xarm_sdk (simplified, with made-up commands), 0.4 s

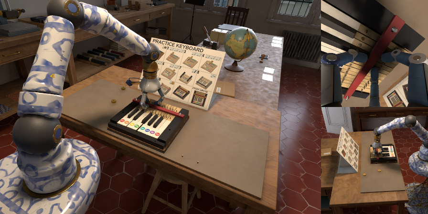R 539 -60 62, 6 1 -100, 100 0 6, 32, tips 0 -24 132, 21 12 133, -21 12 132. Base. Camera -170 -461 585, 75 37 -55, 47 -88 5
arm.set_servo_cartesian([539.2, -59.8, 61.8, 176.7, -0.8, 90.2])
arm.set_gripper_position(192)
arm.move_thumb(0.0, -24.3, 132.2)
arm.move_index(20.7, 12.1, 132.7)
arm.move_middle(-20.6, 12.1, 132.4)
base.move(0.0, 0.0, 0.0)

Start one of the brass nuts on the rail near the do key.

arm.set_servo_cartesian([538.3, -46.7, 97.5, 176.7, -0.8, 97.3])
arm.set_gripper_position(205)
arm.move_thumb(0.0, -24.7, 132.1)
arm.move_index(22.0, 12.6, 133.0)
arm.move_middle(-21.5, 12.8, 132.1)
base.move(0.0, -0.1, 0.0)
